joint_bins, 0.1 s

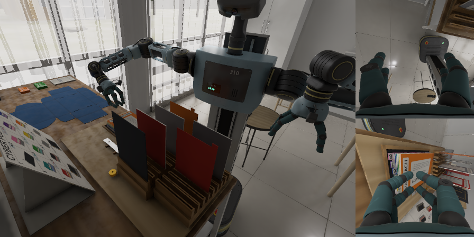R joints 77 108 -95 87 -34 90 65, 295 -467 108, 11 79 -61, 3 61 79, 4, tips 18 -10 130, 19 10 130, -19 11 131, -19 -10 130. L joints 128 91 -95 141 -63 111 -36, 273 297 234, 0 0 -100, 0 -100 0, 112, tips 19 66 131, 19 -66 131, -19 -66 131, -19 66 131. Torso joints 633. Base. Camera 854 209 576, -72 -42 -55, -53 85 5

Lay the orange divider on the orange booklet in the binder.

129 131 139 146 120 127 133 16 128 128 128 128 128 128 128 128 128 128 128 128 128 128 128 128 128 128 128 255 128 128 128 128 128 128 128 128 128 128 128 128 128 128 128 128
